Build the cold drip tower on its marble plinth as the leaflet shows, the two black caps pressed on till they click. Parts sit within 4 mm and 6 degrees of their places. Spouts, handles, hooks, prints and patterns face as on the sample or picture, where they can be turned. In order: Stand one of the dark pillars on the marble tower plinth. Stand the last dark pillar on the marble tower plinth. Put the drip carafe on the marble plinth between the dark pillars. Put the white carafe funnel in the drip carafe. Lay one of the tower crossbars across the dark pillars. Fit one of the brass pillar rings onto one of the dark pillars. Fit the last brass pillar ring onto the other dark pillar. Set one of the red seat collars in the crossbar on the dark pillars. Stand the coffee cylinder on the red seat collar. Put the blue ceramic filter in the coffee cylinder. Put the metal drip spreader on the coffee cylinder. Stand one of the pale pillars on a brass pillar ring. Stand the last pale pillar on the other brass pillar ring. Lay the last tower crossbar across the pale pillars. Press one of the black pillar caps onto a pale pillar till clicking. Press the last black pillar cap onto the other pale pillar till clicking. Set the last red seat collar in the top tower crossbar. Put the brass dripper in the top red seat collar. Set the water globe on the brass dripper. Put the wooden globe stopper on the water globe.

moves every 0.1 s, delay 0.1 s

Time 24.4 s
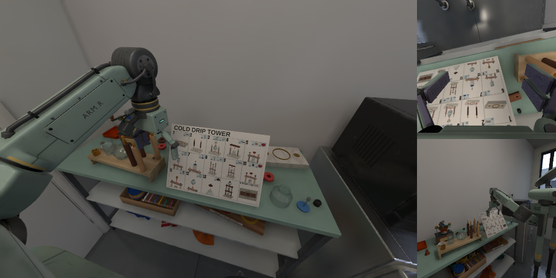C535 R462569332500600500410500544120e427547259

hold
R500497500
R500491500e500491500
R500486500e500485500
R500486500e499484500
R500493500
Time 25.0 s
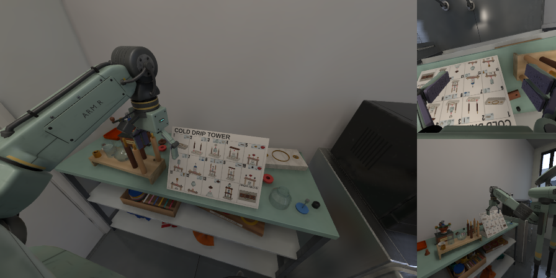C535 R462569332500600500410500544120e427548259

hold
hold
R500499500
hold
R499500500500500500460
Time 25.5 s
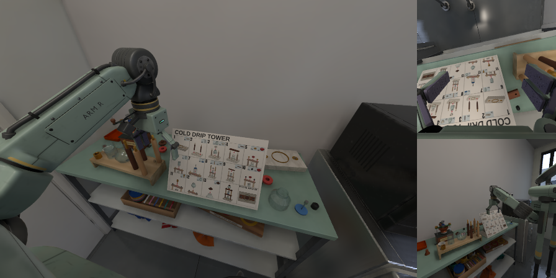C535 R462569332500600500410500544120e427548259

R495501505501500500460e501496497
R488503510501500499460e503490494
R476503518502501499460e502494498
R466502525503502499460e500503505
R460502531504503498460e500507513
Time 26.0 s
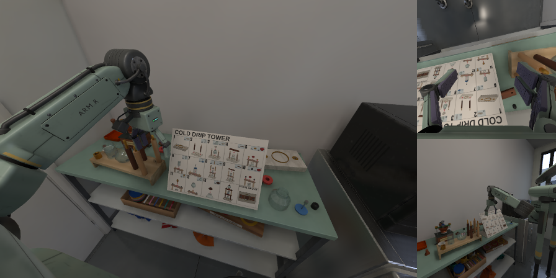C535 R455570337501600502411500545095e428545258

R458502535503503498500e502508518
R460505539503504499500e504507526
R466512543502504500500e507508532
R479517546500506502500e512507539
R492520548498509503500e518506546
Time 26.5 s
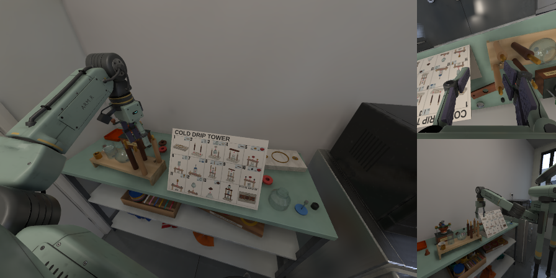C535 R436574357505600505414501551060e429549269

R504514544496513505500e525499549
R510506538494515507500e531495547
R511497530492516509500e535491544
R508494525491516510500e537490539
R502491519492515510500e535488533
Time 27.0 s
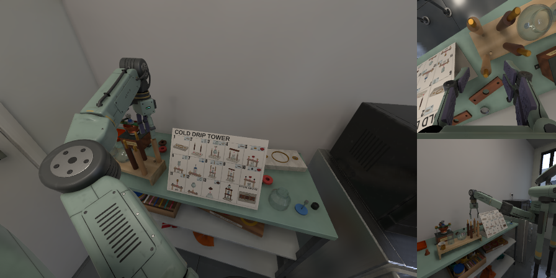C535 R437578375497600495427501568060e443548294

R496489515492515511500e535487527
R485488510491513513500e534488523
R475488506491511514500e532492521
R467489502492509514500
R464490499492508514500
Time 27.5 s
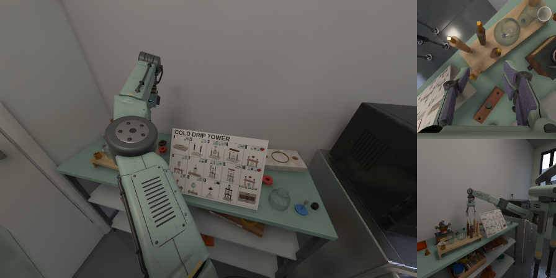C535 R430572382472594482446501584060e461543308

R469492497493506512500
R478495498495504509500
R487498499498503506500
hold
R499499500500500501500
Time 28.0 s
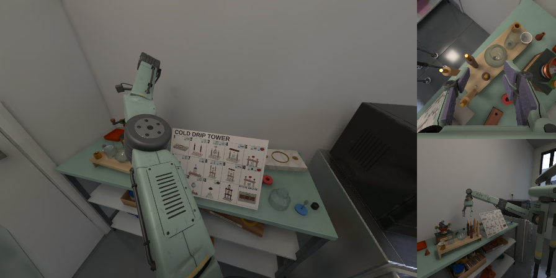C535 R418569381456587477454500589060e467544312

hold
hold
R500508500
R500517499
R501526499
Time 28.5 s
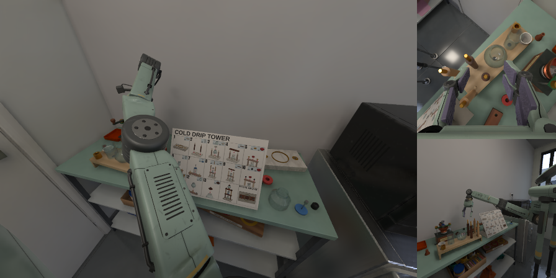C535 R419571381456587477453500588060e466544312

R502531500500500500478
R502534500e483508492
R501533500
R500530499
R500527500
